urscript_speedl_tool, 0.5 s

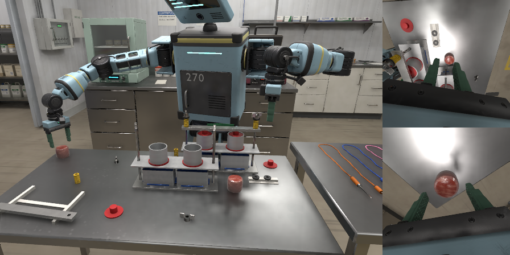R -652 505 1144, 0 100 1, -51 1 -86, 79. L 285 280 858, -1 100 0, -35 0 -94, 29. Base. Camera 587, 0 35 94, 100 0 0

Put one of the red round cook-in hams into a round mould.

speedl(in_tool([0.000, 0.000, 0.058, 0.00, 0.00, 0.01]), a=5) # right
rq_move(71) # right
speedl(in_tool([0.000, 0.000, 0.000, 0.00, 0.00, 0.00]), a=5) # left
rq_move(188) # left
set_base([0.000, 0.000, 0.000])
